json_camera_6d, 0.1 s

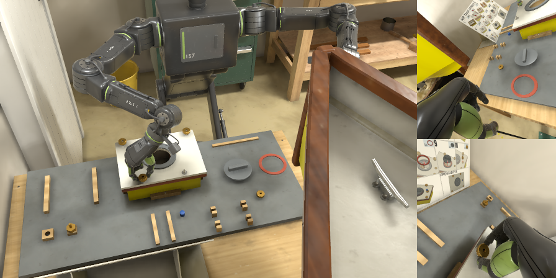R -204 115 1253, 0 71 70, -92 28 -29, 10, tips 14 29 124, 15 62 125, 7 45 63, -10 43 56, -22 42 50. L 360 -52 1348, -1 72 69, 54 -58 61, 22, tips 15 -21 124, 15 -73 125, 7 -43 74, -10 -40 66, -21 -39 60. Base. Camera 1095, 1 -71 -70
{"right": {"position": [-0.204, 0.115, 1.253], "rotation": [0.401, 0.643, -0.652, -0.916, 0.281, -0.286], "gripper": 0.010, "thumb": [0.014, 0.029, 0.124], "index": [0.015, 0.062, 0.125], "middle": [0.007, 0.045, 0.063], "ring": [-0.010, 0.043, 0.056], "little": [-0.022, 0.042, 0.050]}, "left": {"position": [0.360, -0.052, 1.348], "rotation": [-0.844, -0.378, 0.381, 0.537, -0.583, 0.610], "gripper": 0.022, "thumb": [0.015, -0.021, 0.124], "index": [0.015, -0.073, 0.125], "middle": [0.007, -0.043, 0.074], "ring": [-0.010, -0.040, 0.066], "little": [-0.021, -0.039, 0.060]}, "base": [0.000, 0.000, 0.000]}

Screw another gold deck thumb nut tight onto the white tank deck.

{"right": {"position": [-0.204, 0.115, 1.253], "rotation": [-0.067, 0.702, -0.709, -0.998, -0.052, 0.043], "gripper": 0.000, "thumb": [0.018, 0.041, 0.121], "index": [0.017, 0.049, 0.122], "middle": [0.007, 0.045, 0.062], "ring": [-0.010, 0.044, 0.055], "little": [-0.021, 0.042, 0.051]}, "left": {"position": [0.361, -0.052, 1.348], "rotation": [-0.844, -0.380, 0.380, 0.537, -0.583, 0.610], "gripper": 0.022, "thumb": [0.015, -0.020, 0.124], "index": [0.015, -0.073, 0.125], "middle": [0.007, -0.043, 0.074], "ring": [-0.010, -0.041, 0.065], "little": [-0.021, -0.039, 0.060]}, "base": [0.000, 0.000, 0.000]}
